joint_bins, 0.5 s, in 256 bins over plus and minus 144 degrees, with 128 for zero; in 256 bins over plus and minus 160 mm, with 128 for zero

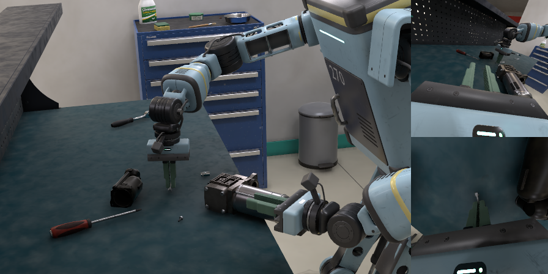R joints 93 19 -96 70 -100 73 -26, 557 -106 25, 2 2 -100, 98 -18 2, 3. L joints 22 82 -51 116 -129 -36 3, 408 293 141, 71 -70 0, -70 -71 -1, 21. Torso joints 467. Base. Camera 655 1385 697, -13 -93 -34, -99 15 -5

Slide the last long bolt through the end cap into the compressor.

133 132 128 149 122 127 124 0 122 112 137 137 150 145 95 48 128 128 128 128
